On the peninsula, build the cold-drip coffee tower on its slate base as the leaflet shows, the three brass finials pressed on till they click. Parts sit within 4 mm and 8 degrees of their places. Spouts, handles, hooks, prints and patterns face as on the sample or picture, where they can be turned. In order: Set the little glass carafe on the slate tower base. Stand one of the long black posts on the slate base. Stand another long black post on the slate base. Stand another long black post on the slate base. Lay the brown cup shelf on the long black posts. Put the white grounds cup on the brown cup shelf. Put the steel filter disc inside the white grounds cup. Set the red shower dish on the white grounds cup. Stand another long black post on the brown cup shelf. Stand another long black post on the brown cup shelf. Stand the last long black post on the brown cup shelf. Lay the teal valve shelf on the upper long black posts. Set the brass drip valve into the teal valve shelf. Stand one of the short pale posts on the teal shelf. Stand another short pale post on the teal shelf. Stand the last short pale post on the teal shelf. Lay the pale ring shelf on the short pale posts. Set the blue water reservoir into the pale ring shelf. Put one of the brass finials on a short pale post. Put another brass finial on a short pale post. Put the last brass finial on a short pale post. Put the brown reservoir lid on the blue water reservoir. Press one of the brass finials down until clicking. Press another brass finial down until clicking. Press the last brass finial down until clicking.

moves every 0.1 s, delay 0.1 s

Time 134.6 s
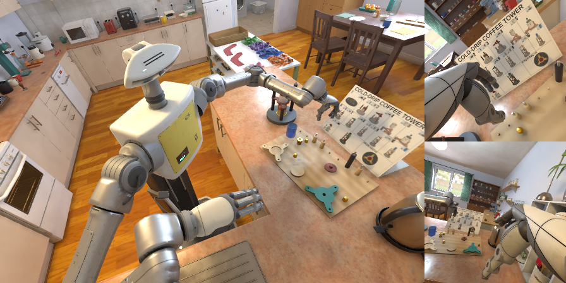C545 R501631311545577545585448504104t509490633i525612635m507613635r489613631e392646246 L630682444500600501403501474054t513485634i526414635m506414635r489457571e543643502

L524512452500504500500
L524513452500504499500
L524513452499504499500
L522514454499504499500e519508454
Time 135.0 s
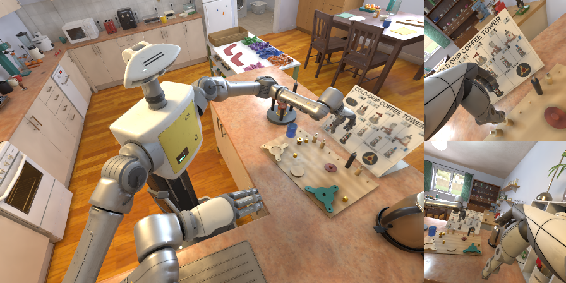C545 R501631311545577545585448504104t509490633i525612635m507613635r489613631e392646246 L640687423500600501402500479054t513485634i526414635m506414635r489457571e554650483

L519514461
L516514468499502499500
L511512477
L507509486
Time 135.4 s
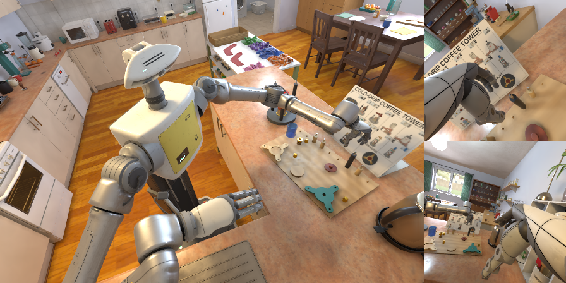C545 R501631311545577545585448504104t509490633i525612635m507613635r489613631e392646246 L649693405500600500401500484054t513485634i526414635m506414635r489457571e561653465

L503506495
hold
L499500501500500500500
hold
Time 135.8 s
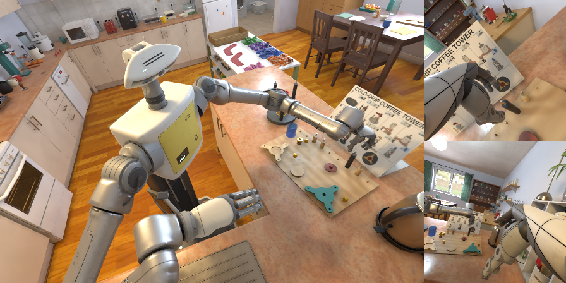C545 R501631311545577546585448504104t509490633i525612635m507613635r489613631e392646246 L651696401500600500401500484054t513485634i526414635m506414635r489457571e562654460

L499500501t500498500i500501500m500501500
L498507501t501495500i500504500m500504500
L498516501t501491500i500508500m500508500
L498521501t502489500i500510500m500510500
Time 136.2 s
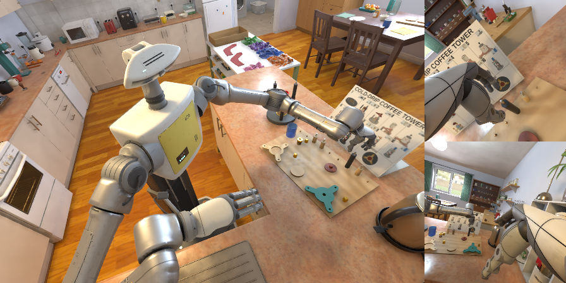C545 R501631311545577546585448504104t509490633i525612635m507613635r489613631e392646246 L651697401500600500401500484051t513483634i526415635m506415635r489457571e562654460

L498521501t502490500i500511500m500511500
L498520501t501491500i500511500m500511500
L499517500t501491500i500511500m500510500
L499512501t501493500i500504500m500504500
